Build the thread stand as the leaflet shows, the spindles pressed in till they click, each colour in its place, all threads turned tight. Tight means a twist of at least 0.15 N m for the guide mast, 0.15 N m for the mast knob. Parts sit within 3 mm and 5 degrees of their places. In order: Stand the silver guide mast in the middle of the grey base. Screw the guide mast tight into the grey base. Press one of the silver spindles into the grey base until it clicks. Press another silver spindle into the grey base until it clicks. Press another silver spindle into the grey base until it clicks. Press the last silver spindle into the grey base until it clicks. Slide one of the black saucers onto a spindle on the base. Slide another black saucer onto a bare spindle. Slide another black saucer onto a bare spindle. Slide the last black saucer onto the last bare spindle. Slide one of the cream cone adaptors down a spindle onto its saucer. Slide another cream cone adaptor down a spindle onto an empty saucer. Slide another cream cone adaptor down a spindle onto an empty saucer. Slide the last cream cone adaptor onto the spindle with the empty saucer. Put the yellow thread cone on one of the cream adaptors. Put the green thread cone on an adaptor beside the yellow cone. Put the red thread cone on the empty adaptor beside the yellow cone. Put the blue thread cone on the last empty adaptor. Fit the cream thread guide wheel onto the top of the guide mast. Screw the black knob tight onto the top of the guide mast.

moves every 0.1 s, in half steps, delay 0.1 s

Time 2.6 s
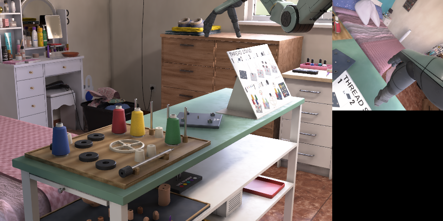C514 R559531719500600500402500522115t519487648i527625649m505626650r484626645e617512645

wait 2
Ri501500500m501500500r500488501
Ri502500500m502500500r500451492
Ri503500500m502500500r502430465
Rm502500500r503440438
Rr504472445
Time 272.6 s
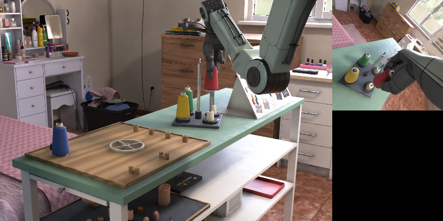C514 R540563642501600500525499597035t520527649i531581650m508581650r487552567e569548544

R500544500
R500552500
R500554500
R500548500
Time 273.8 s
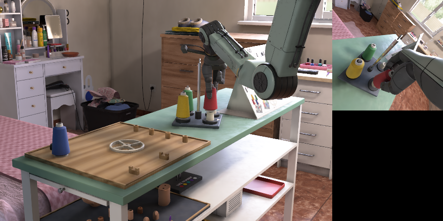C514 R540580642501600500525499597035t519527649i531581650m509581650r487552567e573550538

R502504500
R502504500500500502500
R500506498
R500512498
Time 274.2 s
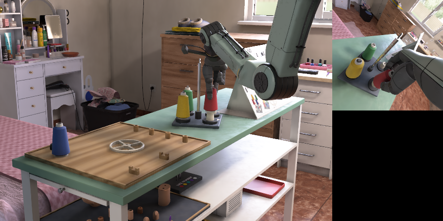C514 R540582641501600500525500597035t519527649i531581650m509581650r487552567e573551537

R500518500
R500522500
R500522500
R500520500
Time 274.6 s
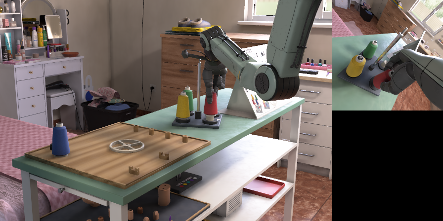C514 R540586642501600500525500597035t519527649i531581650m509581650r487552567e574551536

R500516500
hold
R500502500
hold
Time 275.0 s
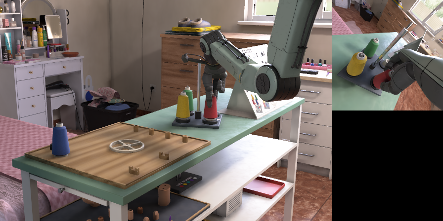C514 R540589642501600500525500597035t519527649i531581650m509581650r487552567e574551536

hold
R500500500t501511499i499494499m499495499
R500502500t500504500i500498500m500498500
Rt500500499i500501500m500501500
Rt500500499
Rt500499500i500501500
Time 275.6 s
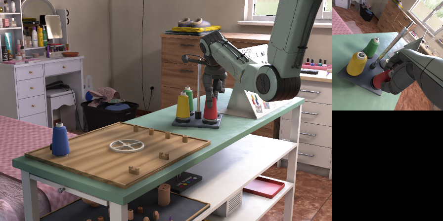C514 R540589642501600500525500597038t519525648i531582650m509582650r487552567e574551536

Rt500499500i500501500m500501500
Rt500497500i500503500m500503500
Rt500495500i500508500m500508500r500499503
Rt501492500i500511500m500511500r500499506
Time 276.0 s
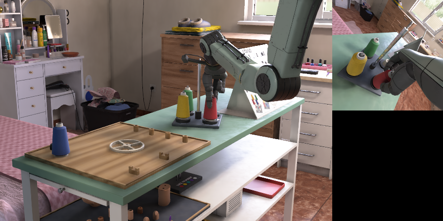C514 R540589642501600500525500597048t519521649i531588651m509588650r487551569e574551536

Ri500509499r500499507
Rt501497500r500499507
Rm499502500r500499506
R500496500t500501500i500501500r500498505
